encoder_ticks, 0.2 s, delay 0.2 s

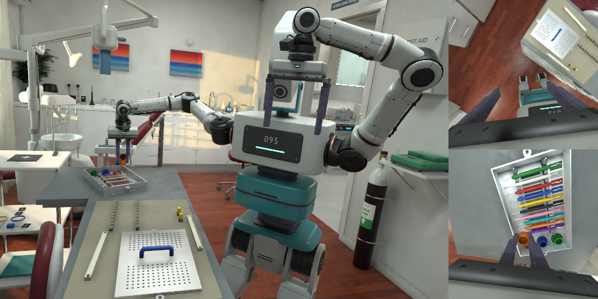R joints 63 125 -79 83 -85 81 -88, 81 -755 92, -14 -14 -98, 74 -67 -1, 28. L joints 156 27 -103 95 -31 104 -112, 287 104 400, 0 0 -100, 0 -100 0, 128. Torso joints 368. Base. Camera 1075 347 497, -85 -48 -21, -50 86 9
2760,3470,1149,2992,1086,2969,1049,28,3820,2360,873,3130,1698,3230,777,128,368,0,0,2048

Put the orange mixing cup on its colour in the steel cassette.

2812,3406,1087,2786,1087,2923,766,0,3820,2360,873,3129,1699,3231,776,128,367,0,0,2048
